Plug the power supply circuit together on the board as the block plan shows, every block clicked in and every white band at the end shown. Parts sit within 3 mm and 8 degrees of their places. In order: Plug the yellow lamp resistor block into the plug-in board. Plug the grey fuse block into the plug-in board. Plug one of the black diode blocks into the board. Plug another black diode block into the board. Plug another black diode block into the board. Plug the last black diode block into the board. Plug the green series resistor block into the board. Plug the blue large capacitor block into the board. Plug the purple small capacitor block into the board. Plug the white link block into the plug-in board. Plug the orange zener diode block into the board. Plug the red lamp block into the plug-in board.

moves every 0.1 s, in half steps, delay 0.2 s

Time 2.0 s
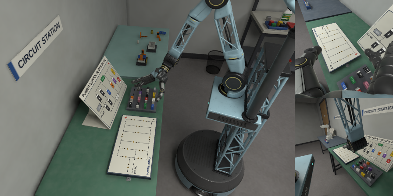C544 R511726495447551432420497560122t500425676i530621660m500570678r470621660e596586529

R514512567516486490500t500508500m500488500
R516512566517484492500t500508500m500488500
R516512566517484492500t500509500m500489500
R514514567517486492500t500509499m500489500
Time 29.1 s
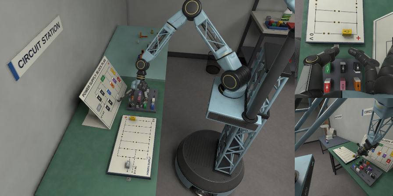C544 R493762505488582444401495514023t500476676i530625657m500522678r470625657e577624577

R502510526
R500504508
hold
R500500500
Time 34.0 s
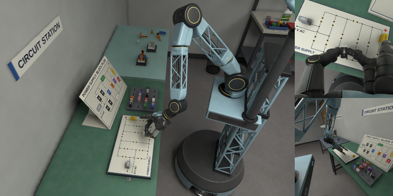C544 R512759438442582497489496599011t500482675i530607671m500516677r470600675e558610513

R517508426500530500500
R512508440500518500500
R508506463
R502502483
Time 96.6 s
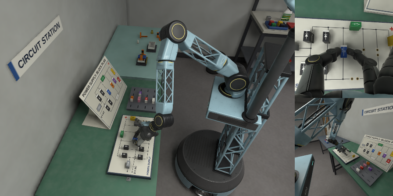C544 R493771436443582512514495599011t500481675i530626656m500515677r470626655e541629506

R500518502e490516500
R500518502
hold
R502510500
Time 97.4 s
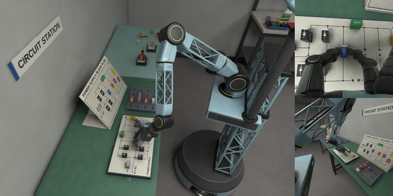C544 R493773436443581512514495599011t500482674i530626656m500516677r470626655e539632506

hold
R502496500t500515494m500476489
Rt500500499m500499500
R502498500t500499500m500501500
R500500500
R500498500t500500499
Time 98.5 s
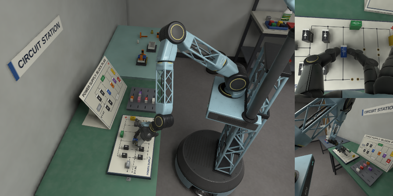C544 R493771436443582512514495599017t500479674i530626656m500519678r470626655e541630507

R503468590500466500500t500499501m500502501
R504484596498462500500t500499501
R502498596499462502500t500499501m500501501r500499501e554468596
R504500594499464502500e551476595
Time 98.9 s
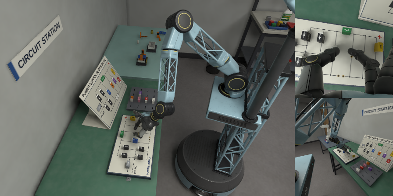C544 R493762447442581503499495600022t500476675i530625656m500521677r470626656e551618519

R505502589499464502500
R504502587498464500500
R503504590498464500500
R503502590498464500500
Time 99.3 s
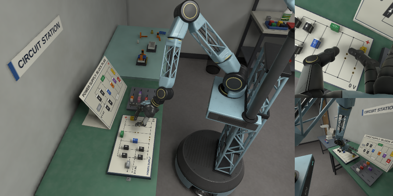C544 R494761465442580487473495596024t500475676i530625657m500522678r470625657e561613539

R501502592498464500500
R500502595500462500500
R500502597500460500500
R501502598500460498500
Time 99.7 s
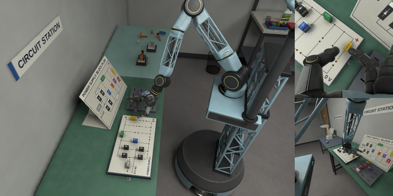C544 R495761484447580472448496586024t500475676i530625657m500522678r470625657e573613559

R499500601500462498500
R499500599501460498500
R498502597503460497500
R498502595503460495500
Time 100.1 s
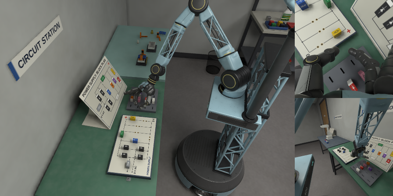C544 R496762504457580459426495567024t500475676i530625657m500522678r470625657e585616575

R498502595503462495500
R498502595503462497500
R500504595504460499500
R499510593504462499500
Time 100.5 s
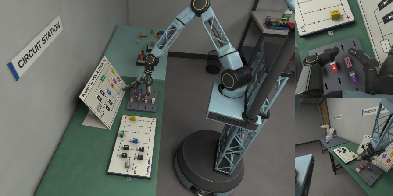C544 R496762524472582450410496543024t500475676i530625657m500522678r470625657e591621585

R498516585503468497500
R498520568503480497500
R500516543502492500500
R501510520
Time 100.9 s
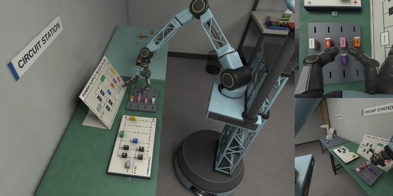C544 R497764543487583446402496518024t500475676i530625657m500522678r470625657e591628592

hold
hold
hold
hold
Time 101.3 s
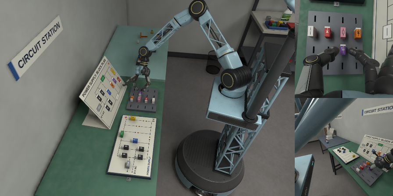C544 R497766549489583446401496514024t500475676i530625657m500522678r470625657e591632594

R501508494500498500500
R502520489
R502528491502498500500
R501530496
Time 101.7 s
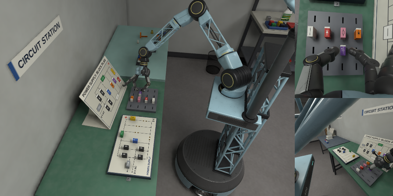C544 R497767548489584446401496513024t500475676i530625657m500522678r470625657e591632594

R500526498
R500520500
R500510500500500500500
hold
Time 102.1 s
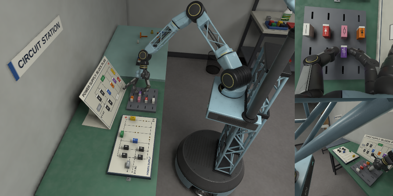C544 R497773547490584447401496513024t500475676i530625657m500522678r470625657e588635594

hold
hold
Rt500503500m500496500
Rt500505500m500495500
Rm500494500
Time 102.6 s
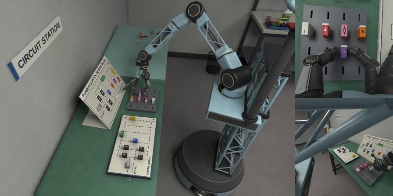C544 R497774547490584447401496513024t500475676i530625657m500522678r470625657e587636595

Rt500505500m500494500
Rt500501500m500499500
Rt500511496i500498502m500482492r500498502
Rt500522489i500494505m500466481r500494505
Rt500530484i500492507m500455472r500492507
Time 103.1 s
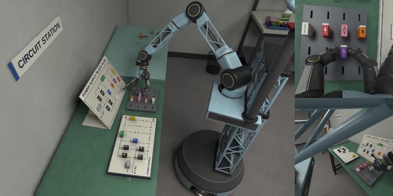C544 R497774547490584447401496513015t500479676i530625657m500518679r470625657e587636595

R500490500i500492506m500457473r500492506
R500474500t500529485i500492506m500456473r500492506
R503452493500502500500i500492506r500492506
R504434481500506500500i500492505r500492505
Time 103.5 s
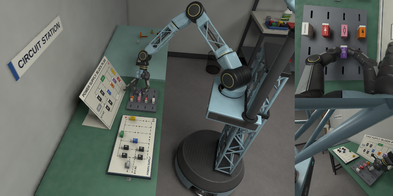C544 R497773547490584447401496513011t500482675i530618663m500516677r470618663e588635595

R506434466500516500500i500492505r500492505
R509454453500528500500i500493504r500493504
R511474442498536500500i500492504r500492504
R512486438498538500500
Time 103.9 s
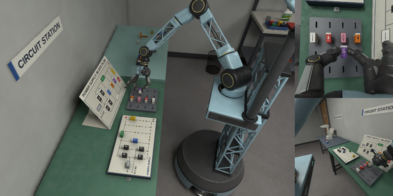C544 R497762543487584448402496518011t500482675i530607670m500516677r470607670e592625590

R512492438498538500500i500494503r500494503
R511498436500538502500i500494503r500494503
R511500436500538502500
R513500433500536500500
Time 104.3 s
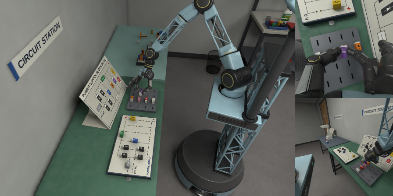C544 R499758531473584453410496544011t500482675i530600674m500516677r470600674e595615582

R513500435500536500500
R511502434500538500500
R511502434500538502500
R511502434500538502500
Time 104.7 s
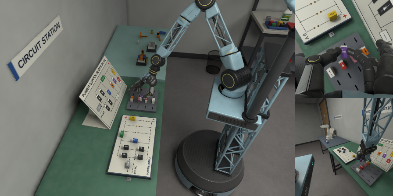C544 R502758518462584462425496566011t500482675i530595676m500516677r470595676e593608573

R511500436500538502500
R511500434500536500500
R511500434500536500500
R509500434500538500500
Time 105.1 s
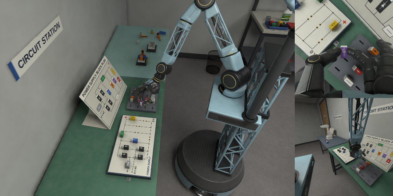C544 R503759504452584474447495584011t500482675i530595676m500516677r470595676e587604562

R509502434500538500500
R509502432500538500500
R509502432502538501500e453504425
R509502432502538501500
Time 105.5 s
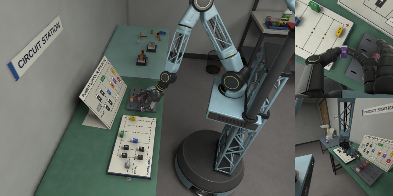C544 R505759491447584488471496596011t500482675i530595676m500516677r470595676e579602547

R509504432500536500500
R509506432500536500500
R509508436502530500500
R507508445502520500500
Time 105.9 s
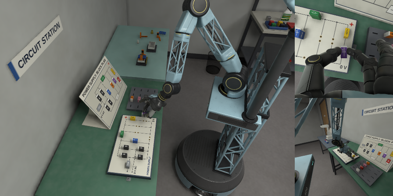C544 R507760478445584503499496600011t500482675i530595676m500516677r470595676e570603532

R505506462500510500500
R502502483
hold
hold
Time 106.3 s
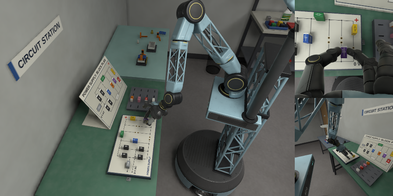C544 R509761467447584512515495599011t500482675i530595676m500516677r470595676e562607521

hold
Ri500516491r500516491
Ri500518490r500518490
Ri500518489r500518489
Ri500517488r500517488
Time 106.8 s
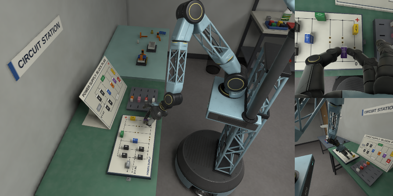C544 R509761466447584512515495599011t500482675i530598675m500516677r470598675e562607520

Ri500515488r500515488
hold
hold
hold
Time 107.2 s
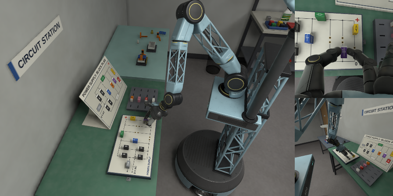C544 R509761466447584512515495599011t500482675i530622660m500516677r470622660e562607520

hold
R482502502
R466506502
R452512505
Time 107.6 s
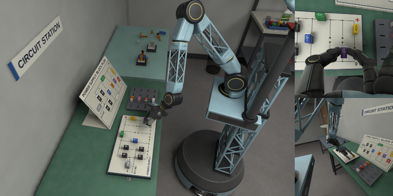C544 R509761466447584512515495599011t500482675i530625657m500516677r470626656e562607520

R448516506
R456520506
R472524503
R488524501
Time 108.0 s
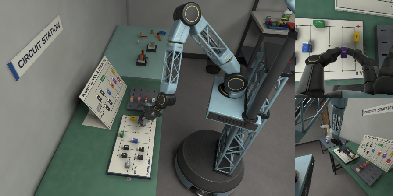C544 R498764467447584512515495599011t500482675i530625657m500516677r470626656e559610521

R496522501
R500520500
R500520500
R500520500
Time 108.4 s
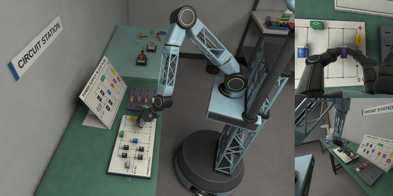C544 R496769467447584512515495599011t500482675i530625657m500516677r470626656e554615522

R500522500e481522507
R500522500e481522507
R500518500e484518504
R500520500e488516503
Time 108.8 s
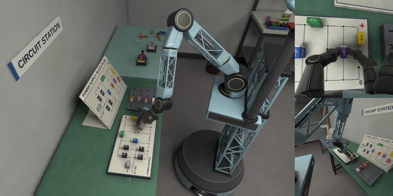C544 R496773467447584512515495599011t500482674i530625657m500516677r470626656e551619522

R500516500
R500510500
R500504500
R500500500
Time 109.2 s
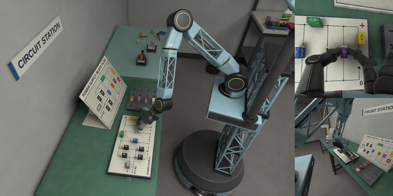C544 R496773467446583512515495599011t500483674i530625657m500516677r470626656e550620523

R500496500
R500494500
hold
hold
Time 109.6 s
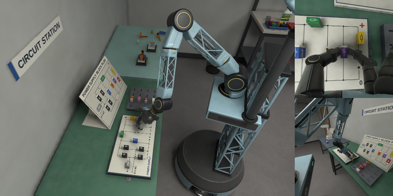C544 R496773467447584512515495599011t500482674i530625657m500516677r470626656e550619522

R500496500t500515494i500501499m500476489
R500498500t500500499i500501500m500499500
Rt500499500i500501500m500501500
R500500500
R500498500t500500499
R500492500t500499500i500499501m500500499
R500476500t500497500m500501500
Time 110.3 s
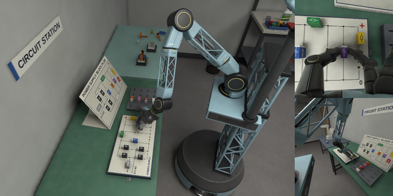C544 R496773467447584512515495599016t500480675i530626656m500519678r470626656e551619523

R503462503500496500500m500501499
R510454518500486498500m500502500
R517458535500474498500m500503500r500499501
R520470549500466498500t500499501
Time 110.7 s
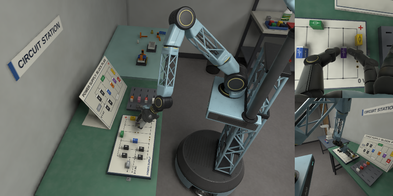C544 R496768468446584512514495599018t500478675i530625657m500519678r470626656e554615523

R521484555501462496500t500499501
R522492557501462496500t500499501
R524496556499462496500t500499500e549484567
R524498556499462496500t500499500e545490569
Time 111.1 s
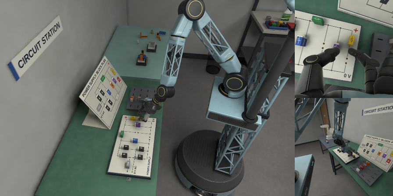C544 R500762476447585500491495599023t500476675i530625657m500522678r470625656e566606532

R521500555501460496500e544492564
R521502555501460496500e543496560
R521502555499462496500e541500560
R521502555500462498500
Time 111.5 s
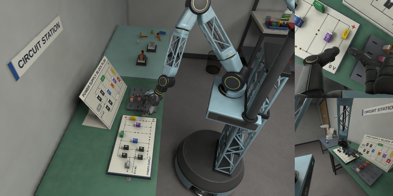C544 R504761487451586486464494593024t500476676i530625657m500522678r470625657e576603544

R521502555500462498500
R521502555500462500500
R519500555498460500500
R519502555498460500500
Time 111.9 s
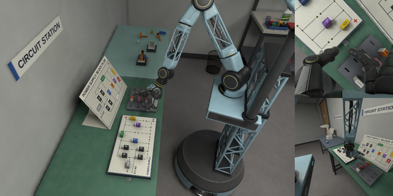C544 R509761498458587473439495579024t500475676i530625657m500522678r470625657e584603556

R519502555496462501500
R521502553496462501500
R519502555496462501500
R519506553496462499500
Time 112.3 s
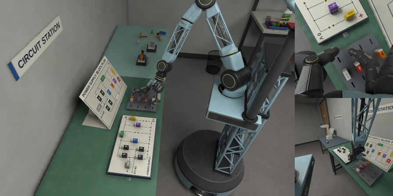C544 R514762509466586461419495559024t500475676i530625657m500522678r470625657e593606570

R518508551496462499500
R518510551498462499500
R518512551498464500500
R517516545498472500500
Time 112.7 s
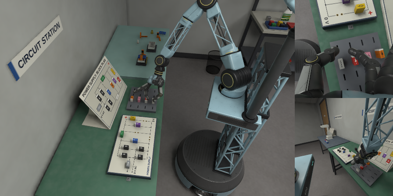C544 R518762520478584451406495534024t500475676i530625657m500522678r470625657e598612581

R516516539500484498500
R509510522500494498500
hold
hold
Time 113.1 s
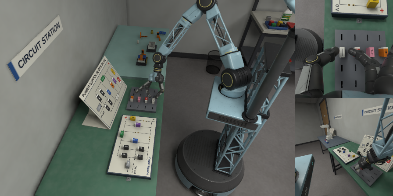C544 R522765529488584447401495515024t500475676i530625657m500522678r470625657e600617587

hold
hold
R500500500
R500506498
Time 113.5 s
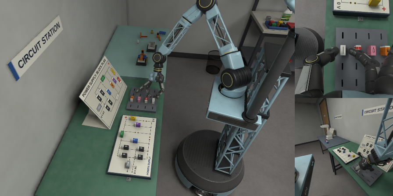C544 R522766530489584446401496514024t500475676i530625657m500522678r470625657e601618588

R501516494502498500500
R502526491
R501530496
R500528500
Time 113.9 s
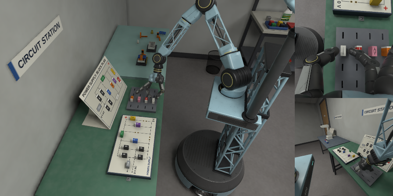C544 R523768529489584447401496513024t500475676i530625657m500522678r470625657e599619588

R500524500
R500516500
hold
hold
